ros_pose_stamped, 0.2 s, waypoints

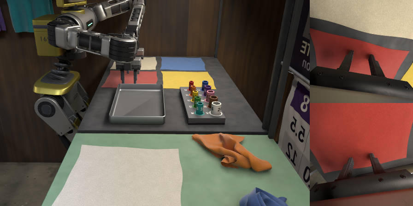R 296 -74 16, 1 0 -100, 100 0 1, 45. L 295 106 13, 0 0 -100, 100 0 0, 43. Base. Camera 465 -1351 507, -3 91 -42, 100 4 1
right_pose: {position: {x: 0.2957, y: -0.0739, z: 0.0162}, orientation: {x: 0.706, y: 0.708, z: 0.002, w: 0.002}}
right_gripper: {position: 0.0450}
left_pose: {position: {x: 0.2946, y: 0.1058, z: 0.0133}, orientation: {x: 0.707, y: 0.708, z: 0.001, w: 0.001}}
left_gripper: {position: 0.0430}
base: {forward: 0.0000, left: 0.0000, turn_left: 0.000}

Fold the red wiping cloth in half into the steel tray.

right_pose: {position: {x: 0.2956, y: -0.0739, z: 0.0133}, orientation: {x: 0.706, y: 0.708, z: 0.002, w: 0.002}}
left_pose: {position: {x: 0.2946, y: 0.1058, z: 0.0093}, orientation: {x: 0.707, y: 0.708, z: 0.001, w: 0.001}}
base: {forward: 0.0000, left: 0.0001, turn_left: 0.000}
